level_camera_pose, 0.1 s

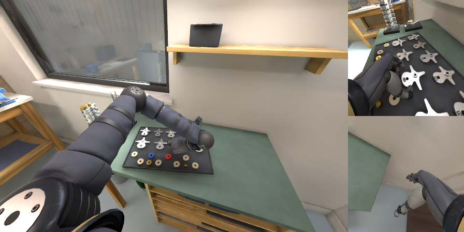R 545 275 132, 0 100 0, 51 0 86, 96, tips 15 -12 123, 21 106 124, 4 106 125, -13 107 122, -28 104 102. L 27 516 424, 4 89 45, 100 0 -8, 39, tips 15 -10 115, 15 -84 116, 6 -44 74, -10 -40 66, -22 -39 60. Base. Head 30 36. Camera 554, 0 59 81, 100 0 0
R636569283500600500551500586096t500500500i500500500m500500500r500500500l500500500 L507629356504589545600500492039t500500500i500500500m500500500r500500500l500500500 B500500500 E500500

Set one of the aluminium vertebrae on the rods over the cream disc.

L507634356504589545600500492038t500499498i500502498
